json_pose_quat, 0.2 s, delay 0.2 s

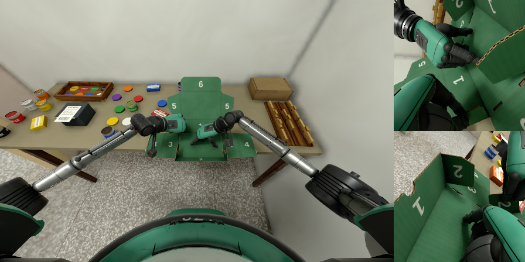R 438 -35 791, 0 0 -100, 11 99 0, 75, tips 15 -14 121, 15 108 123, 6 44 74, -10 40 66, -21 40 60. L 500 87 850, 62 6 -78, -9 100 1, 0, tips 15 -39 124, 17 -50 125, 6 -45 63, -10 -43 56, -22 -42 50. Base. Head 0 49. Camera 105 0 1345, 60 0 -80, 0 -100 0
{"right": {"position": [0.438, -0.035, 0.791], "rotation": [0.002, -0.054, -0.999, 0.000], "gripper": 0.075, "thumb": [0.015, -0.014, 0.121], "index": [0.015, 0.108, 0.123], "middle": [0.006, 0.044, 0.074], "ring": [-0.010, 0.040, 0.066], "little": [-0.021, 0.040, 0.060]}, "left": {"position": [0.500, 0.087, 0.850], "rotation": [0.328, -0.042, 0.944, 0.018], "gripper": 0.000, "thumb": [0.015, -0.039, 0.124], "index": [0.017, -0.050, 0.125], "middle": [0.006, -0.045, 0.063], "ring": [-0.010, -0.043, 0.056], "little": [-0.022, -0.042, 0.050]}, "base": [0.000, 0.000, 0.000], "head": [0.000, 0.854]}

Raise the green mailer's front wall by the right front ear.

{"right": {"position": [0.438, -0.039, 0.774], "rotation": [0.007, -0.055, -0.998, 0.018], "thumb": [0.014, -0.016, 0.120], "index": [0.015, 0.107, 0.122], "middle": [0.006, 0.044, 0.073]}, "left": {"position": [0.480, 0.086, 0.842], "rotation": [0.309, -0.041, 0.950, 0.018], "thumb": [0.018, -0.062, 0.114], "index": [0.022, -0.025, 0.113], "middle": [0.006, -0.045, 0.062], "ring": [-0.010, -0.044, 0.055]}, "head": [-0.003, 0.854]}
